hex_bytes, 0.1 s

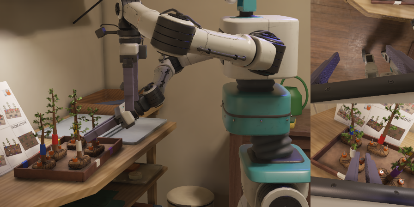R -234 457 1683, -86 50 -10, -11 0 99, 15. L -72 288 1438, 0 100 0, 5 0 100, 128. Base. Camera 559, 0 20 98, 100 2 0

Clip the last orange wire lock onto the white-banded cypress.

8097FC861800800800FFF800800800800800800000800800800
